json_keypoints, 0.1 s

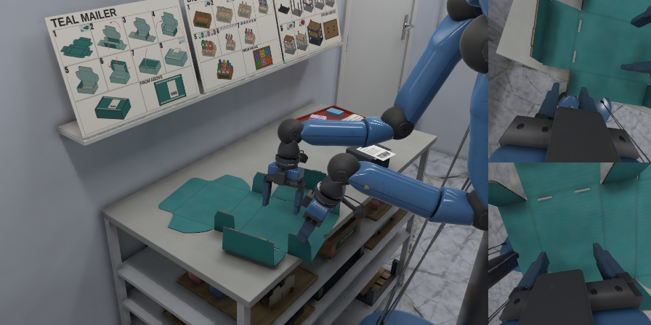R 501 56 62, 3 21 -98, 98 -18 0, 88. L 403 201 92, 35 -7 -93, -18 -98 0, 40. Base. Camera 259 1201 840, 26 -84 -48, -95 -30 0
{"right": {"points": [497.1, 30.1, 178.8, 448.1, 65.2, 61.8, 554.4, 45.9, 61.4]}, "left": {"points": [360.6, 208.6, 204.3, 397.3, 171.3, 92.3, 408.2, 230.1, 92.2]}, "base": [0.0, 0.0, 0.000]}

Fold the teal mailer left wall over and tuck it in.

{"right": {"points": [498.1, 40.6, 141.5, 450.5, 79.7, 25.2, 556.8, 60.5, 25.4]}, "left": {"points": [359.6, 208.7, 185.0, 397.9, 179.2, 72.9, 405.9, 222.3, 72.9]}}
